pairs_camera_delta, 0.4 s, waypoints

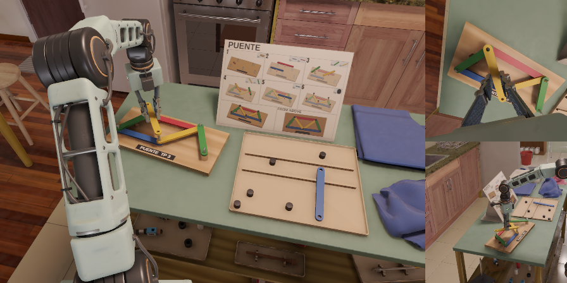R -197 -89 986, 0 69 72, 93 -27 25, 20. Base. Camera 748, 0 -69 -72

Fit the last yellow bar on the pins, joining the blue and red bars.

position x=+0 y=+13 z=+14 rotation rx=-0.4 ry=+0.1 rz=-0.1 grip=-20 | base forward=+0 left=+0 turn_left=+0.0
